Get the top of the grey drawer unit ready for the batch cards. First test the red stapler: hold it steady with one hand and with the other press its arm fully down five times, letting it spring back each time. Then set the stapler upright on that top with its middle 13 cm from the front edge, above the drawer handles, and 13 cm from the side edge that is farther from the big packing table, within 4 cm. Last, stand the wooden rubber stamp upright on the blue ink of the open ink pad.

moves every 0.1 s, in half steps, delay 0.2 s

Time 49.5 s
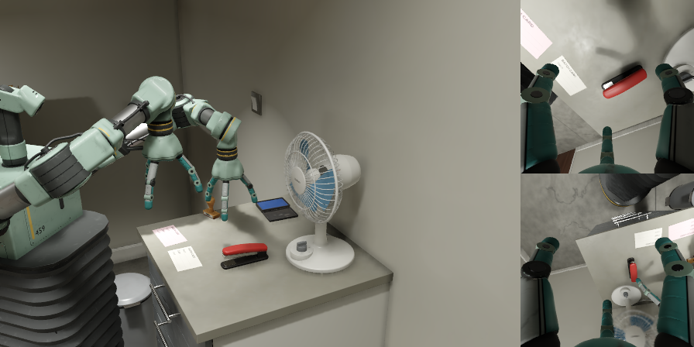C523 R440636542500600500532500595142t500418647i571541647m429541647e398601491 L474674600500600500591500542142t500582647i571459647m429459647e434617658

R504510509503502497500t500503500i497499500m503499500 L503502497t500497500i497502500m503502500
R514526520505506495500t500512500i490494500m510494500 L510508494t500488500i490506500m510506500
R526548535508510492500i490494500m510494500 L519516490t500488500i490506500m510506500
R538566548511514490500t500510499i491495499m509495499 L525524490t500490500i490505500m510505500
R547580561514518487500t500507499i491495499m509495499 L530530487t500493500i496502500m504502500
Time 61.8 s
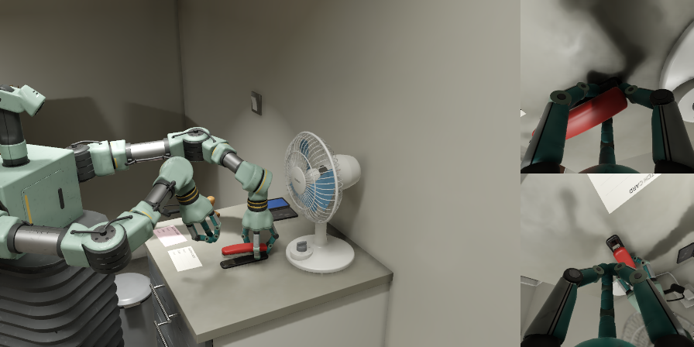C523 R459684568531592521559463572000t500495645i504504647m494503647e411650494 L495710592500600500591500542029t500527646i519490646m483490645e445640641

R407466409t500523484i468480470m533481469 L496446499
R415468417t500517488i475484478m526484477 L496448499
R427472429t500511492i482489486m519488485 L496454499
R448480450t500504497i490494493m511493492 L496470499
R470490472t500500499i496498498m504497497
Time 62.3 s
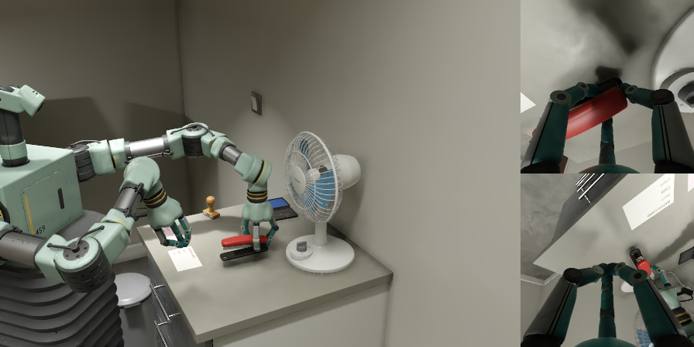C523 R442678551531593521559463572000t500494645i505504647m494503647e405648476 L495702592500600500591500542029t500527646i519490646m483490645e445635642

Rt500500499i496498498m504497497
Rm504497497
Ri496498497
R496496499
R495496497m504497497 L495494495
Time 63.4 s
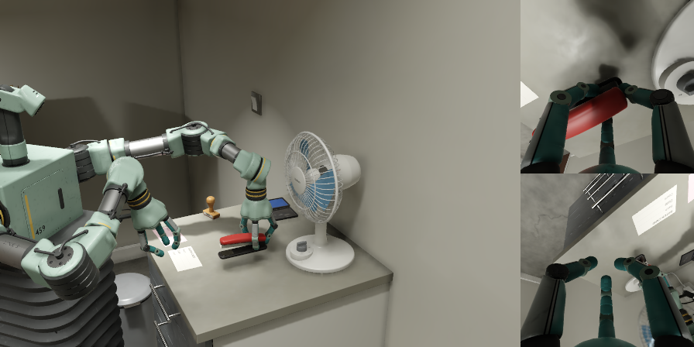C523 R435676545531593521559464572054t500461648i528517649m470515649e401646468 L494700586500600500591500542029t500527646i519490646m483490645e446634637

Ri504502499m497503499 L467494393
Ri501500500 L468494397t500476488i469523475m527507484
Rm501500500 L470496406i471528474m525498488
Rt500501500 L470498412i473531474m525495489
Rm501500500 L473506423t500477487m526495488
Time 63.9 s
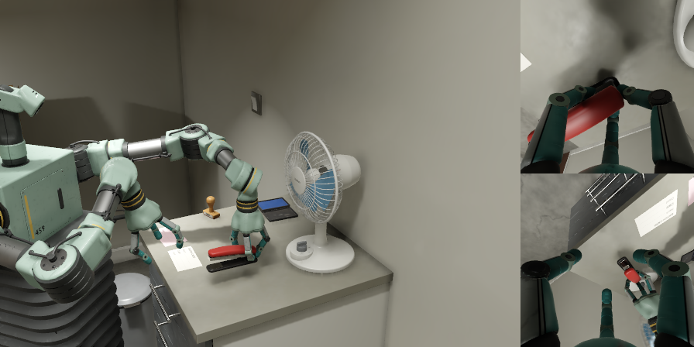C523 R433676543531593521559464572084t500450646i543526647m456524647e400646467 L488700566500600500591500542025t500523644i516483646m486503641e447632623

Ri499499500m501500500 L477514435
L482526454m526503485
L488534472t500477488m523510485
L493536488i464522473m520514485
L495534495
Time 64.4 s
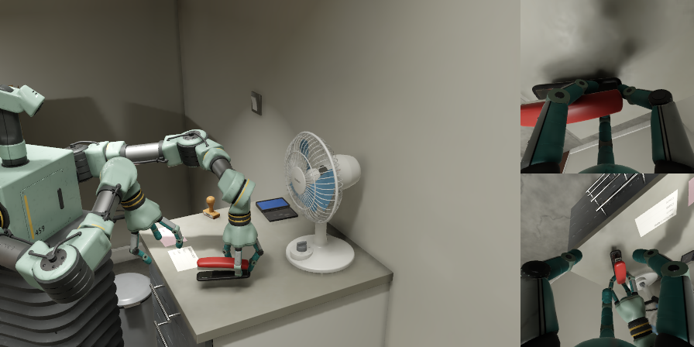C523 R433676543531593521559464572082t500451646i542525647m457524647e400646467 L484703553500600500591500542027t500523644i525492646m491488643e448635613

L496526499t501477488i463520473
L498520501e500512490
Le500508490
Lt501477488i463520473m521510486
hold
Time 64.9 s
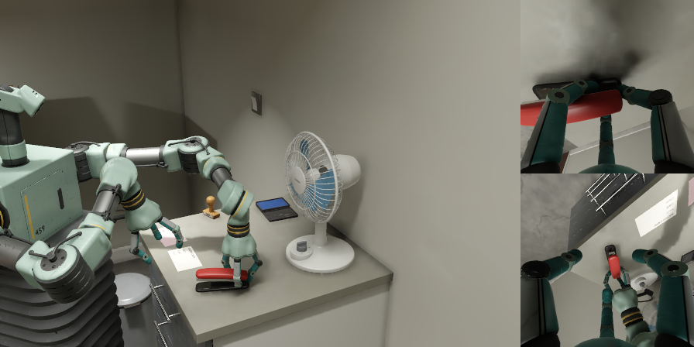C523 R433676543531593521559464572082t500451646i542525647m457524647e400646467 L484709552500600500591500542026t500523644i524491646m489491643e448638612

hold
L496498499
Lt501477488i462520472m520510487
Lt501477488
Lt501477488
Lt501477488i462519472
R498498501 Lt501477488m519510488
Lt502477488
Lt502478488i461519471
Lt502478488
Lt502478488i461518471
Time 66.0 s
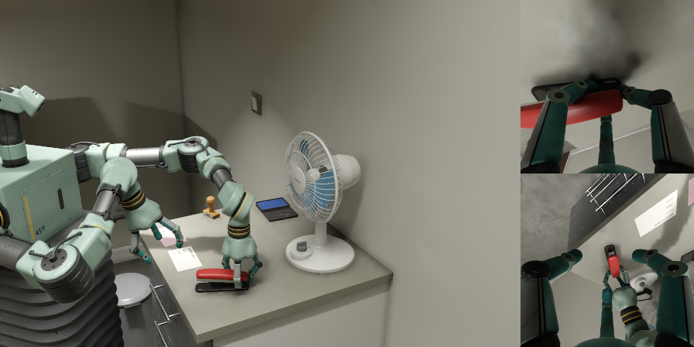C523 R433676543531593521559464572082t500451646i542525647m457524647e401646468 L483710552499600500591500542026t500523644i523490646m489491644e448638612

Lt502478489m518510489
Lt502478489
L498500500t501488495i478510489m510505495
Lt500500499i500501500m501500500
Lt500501500i501499500m499499500
L498498501t500502500i502499500m498499500
L497498503t500503500i503498500m497498500
L496498507t500509500i506495500m488493501
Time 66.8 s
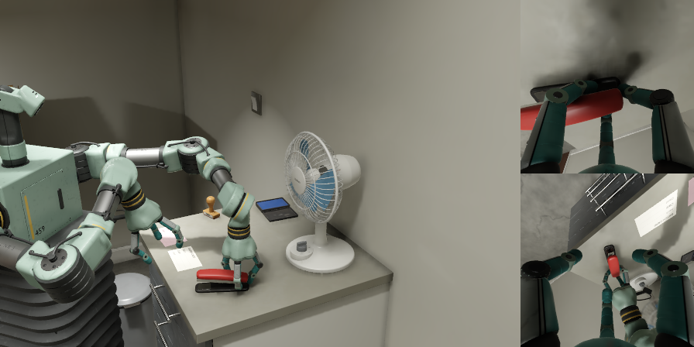C523 R433676543531593521559464572082t500451646i542525647m457524647e401646468 L483710552500600500591500542030t500526645i525490646m487491644e448638612

L496496509t500518501i515488500m479489502
L498496510t500522501i522484499m475487502
L498484510t500514501i517487499m480490501
L496466509i507495500
L496438507t500502501i499500501
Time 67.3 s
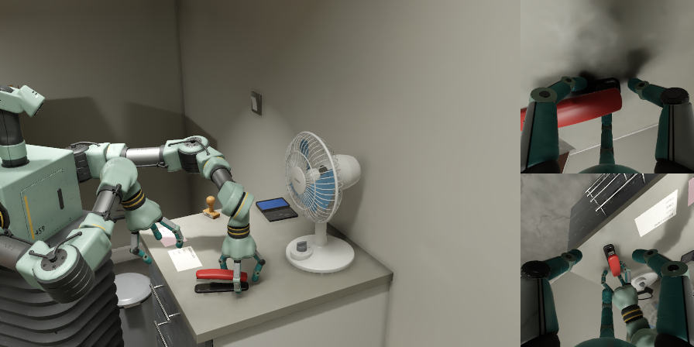C523 R433676543531593521559464572082t500451646i542525647m457524647e401646468 L483710553500600500591500542078t500548646i544475646m463478646e448638614

L496412507
L493396521t500501500
L484392548500500498500
L472410580501500496500
L463440608503500495500e480450606
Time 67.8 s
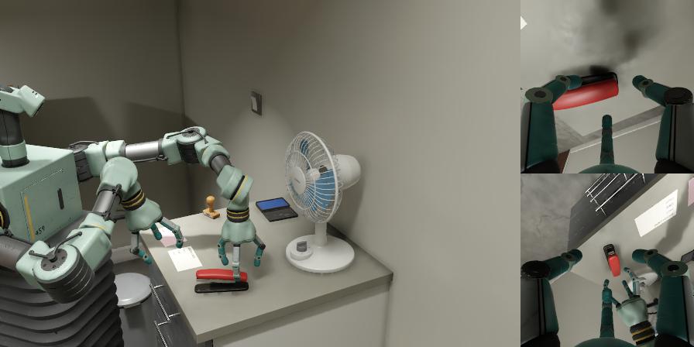C523 R433676543531593521559464572082t500451646i542525647m457524647e401646468 L483695557500600500591500542083t500550647i543475647m458475646e447629618

L456470627503500495500
L452486638503500495500
L449494640503500495500
L449496642503500495500
L449496640506500493500
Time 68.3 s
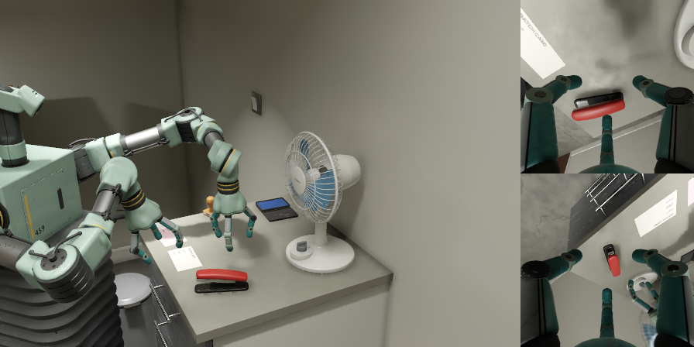C523 R433676543531593521559464572082t500451646i542525647m457524647e401646468 L476688580505600501591495542083t500550646i543475647m458475646e442622642

L449496640506500493500
L449496640506500493500
L449496640503500495500
L451496640503500495500
L449498640503500495500
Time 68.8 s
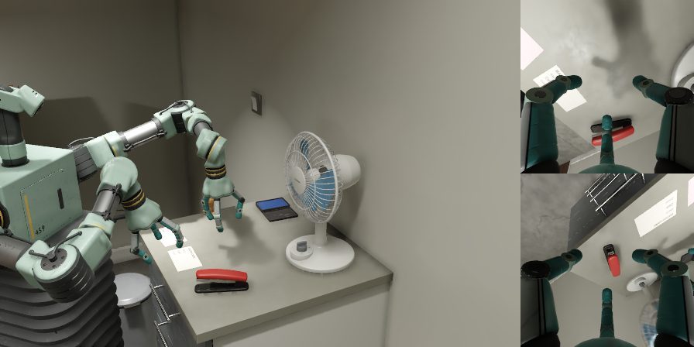C523 R433676543531593521559464572082t500451646i542525647m457524647e401646468 L467687607510599504590490542083t500550646i543475647m458475646e430624668

L449496640506500493500
L449496640506500493500
L449496640506500493500
L450496638504500493500
L453498635504500493500
